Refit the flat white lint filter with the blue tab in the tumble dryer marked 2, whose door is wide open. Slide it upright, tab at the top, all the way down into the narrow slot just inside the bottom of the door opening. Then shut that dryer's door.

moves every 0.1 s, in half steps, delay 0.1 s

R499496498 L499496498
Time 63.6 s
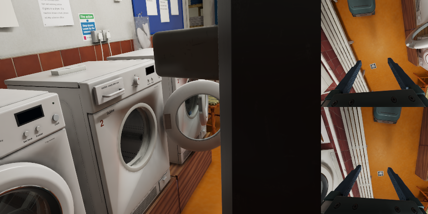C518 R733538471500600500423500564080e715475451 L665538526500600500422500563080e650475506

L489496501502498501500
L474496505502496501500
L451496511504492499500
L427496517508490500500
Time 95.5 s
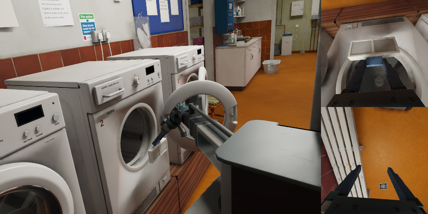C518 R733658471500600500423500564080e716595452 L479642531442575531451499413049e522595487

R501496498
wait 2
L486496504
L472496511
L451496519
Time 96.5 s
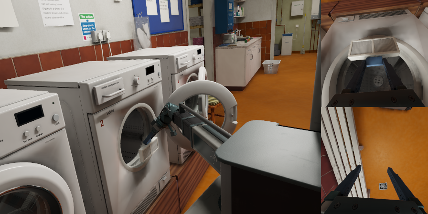C518 R733658471500600500423500564080e716595452 L464642537441575531452499412049e510595494

L433492525
L451494517
L468494512
L484494504501500502500
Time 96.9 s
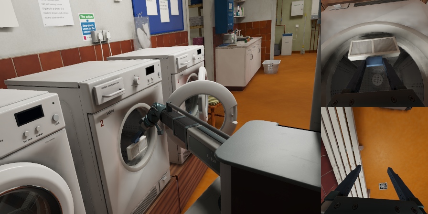C518 R733658471500600500423500564080e716595452 L450641543441574532452499412049e497595500

L496494499
hold
hold
hold
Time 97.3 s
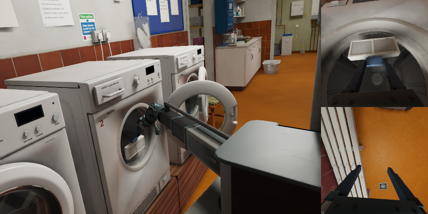C518 R733658471500600500423500564080e716595452 L447641544440573532452499412049e496595501

hold
hold
L500496500
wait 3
R501502498 L499502498
R501514498e500518500 L499516498e498518501
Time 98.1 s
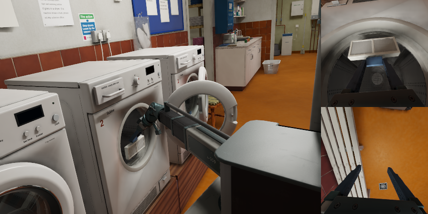C518 R733658471500600500423500564080e716595452 L447641544440573532452499412049e496595501

R501532498e500532500 L501532498e499532502
R499542498e498542499 L501542498500500500500e499542502
R499544498e498546499 L501544498e499546502
R501536498e500538500 L499536498e500538500
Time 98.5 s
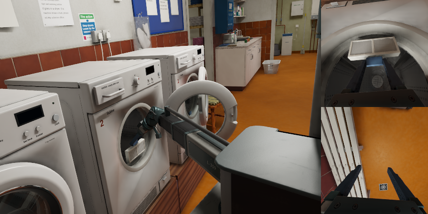C518 R733664471500600500423500564080e716601452 L447648544440573532452499412049e496601501

R501520498e500522500 L501518498e500522500
hold
hold
hold
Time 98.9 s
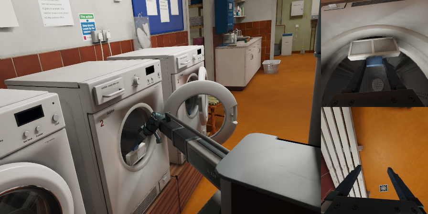C518 R733670471500600500423500564080e716607452 L447653544440573532452499412049e496607501

hold
L502498499
L504498501501500498500
L502498501
hold
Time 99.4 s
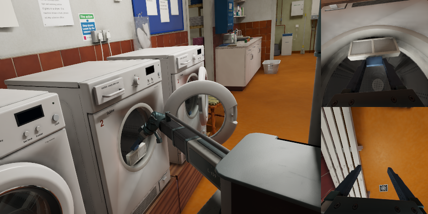C518 R733670471500600500423500564080e716607452 L448653544441574532452499412049e496607502

hold
R501502498 L501500498
R501512498e500516500 L501512498e500516500
R500528500e500530500 L501528498e499530502
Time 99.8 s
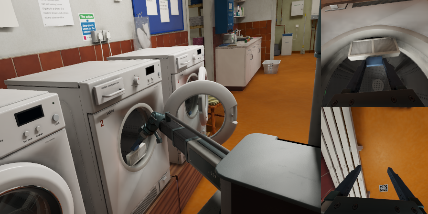C518 R733670471500600500423500564080e716607452 L448654544441574532452500412049e496607502

R500544500e500540500 L501544498e497540503
R499554498e498544499 L501554498e495544505
R499554498e498544499 L501552498e495544505
R501554498e500542500 L501550498e497542503
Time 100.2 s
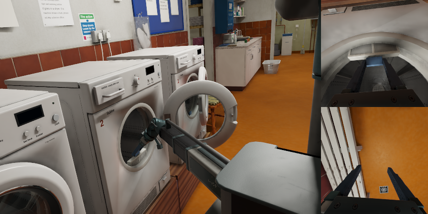C518 R733679471500600500423500564080e716615452 L448664544442575531452499412049e495615502

R501554498e500544500 L501548498e499544502
R501552498e500544500 L499544498e499544502
R501544498e500544500 L501538498e504544499
R501528498e500532500 L501522498e504532499
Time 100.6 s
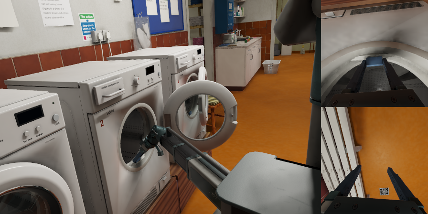C518 R733689471500600500423500564080e716625452 L448674544442575531452500412049e495625502

L501506498
hold
hold
hold
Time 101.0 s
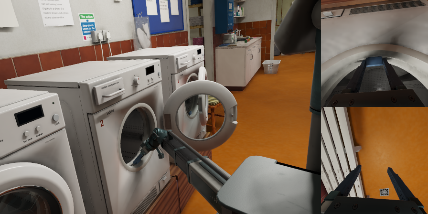C518 R733692471500600500423500564080e716629452 L448675544440573532452500412049e496629502

L499502498499498498510
L499500498500498500500
L499498498
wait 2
L501494498501500502500
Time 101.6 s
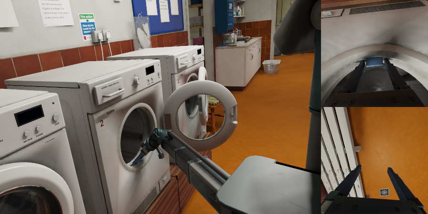C518 R733692471500600500423500564080e716629452 L448675544440573532453499412059e496629502

L501492498
L501490498503500505500
L507486496504500507500
L517480490506500510500
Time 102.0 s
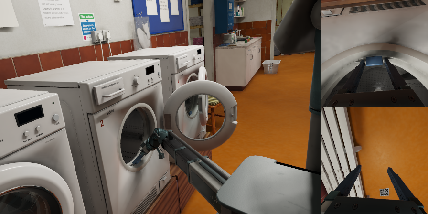C518 R733692471500600500423500564080e716629452 L448674544438572533453499412059e497629501

L536474481507500512500
L557470476508500515500
L573470471509500513500
L580474466507500512500
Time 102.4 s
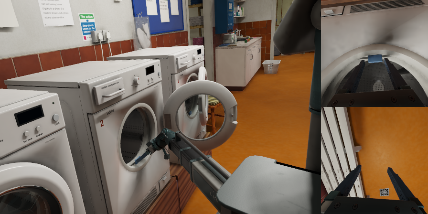C518 R733692471500600500423500564080e716629452 L456670541432564536453499412059e507629495

L576478465506500510500
L567482467506500508500
L547486474
L532490482501500502500
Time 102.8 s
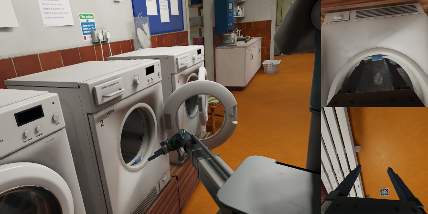C518 R733692471500600500423500564080e716629452 L472665534428557539453500412059e524629486

L515494490
hold
hold
hold
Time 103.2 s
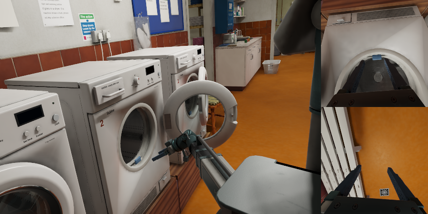C518 R733692471500600500423500564080e716629452 L477665532427556539453500412059e528629483

L513496506500500500500
L531496515500502500500
L554496523
L570494530499504502460
L585494537501506502460
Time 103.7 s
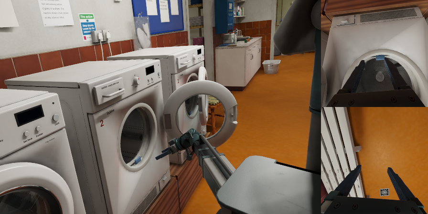C518 R733692471500600500423500564080e716629452 L483665535427556540452499412059e533629486

L594492537501506502460
L597492533501506502460
L599492532501506502461
L601490531501506504500
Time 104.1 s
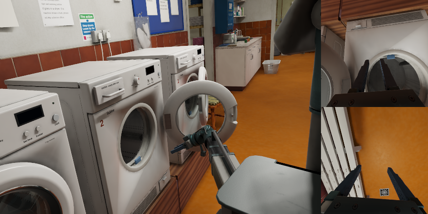C518 R733692471500600500423500564080e716629452 L503664544428554543448499414025e549629491

L603490527501504504500
L599490524503504503500
L600490522503506503500
L602488521503506505500
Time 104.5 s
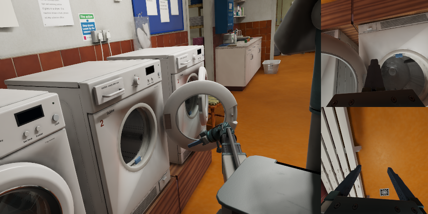C518 R733692471500600500423500564080e716629452 L526662550428552546445498416000e567629496

L601486518503504505500
L601486516505504504500
L604486515505506504500
L603484512505506504500
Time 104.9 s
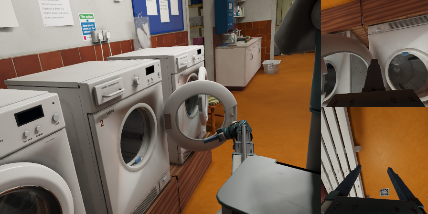C518 R733692471500600500423500564080e716629452 L549660555428548550442498418000e587629499

L603484512505504504500
L600482516505504505500
L601482516505504505500
L602482521507504504500
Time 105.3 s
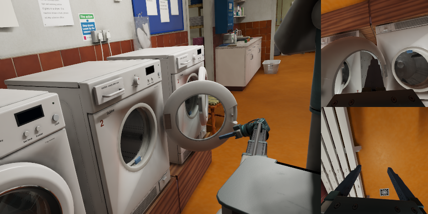C518 R733692471500600500423500564080e716629452 L571657558428544554440499420000e606629501

L599480526507504504500
L594480535507502506500
L591480546507502506500
L583480561507504506500
